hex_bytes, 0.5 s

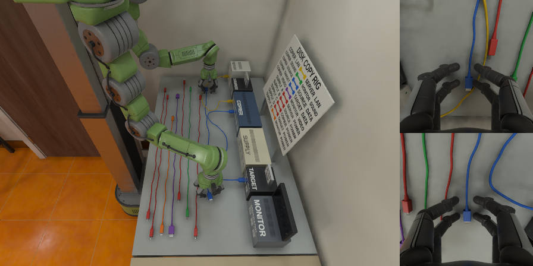R 55 859 399, -1 100 3, 97 0 24, 25, tips 19 -20 146, 18 21 146, -18 20 146, -18 -21 147. L 67 857 1035, 0 100 -2, -100 0 -1, 25, tips 18 21 147, 18 -20 146, -18 -20 146, -18 20 146. Base. Camera 1677, 2 77 63, 100 -2 0

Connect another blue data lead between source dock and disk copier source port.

7FC7FE830800800800CBE8008008008008008008008008008008008007F77AF833800800800CAA800800800800800800800800800800800800800800800
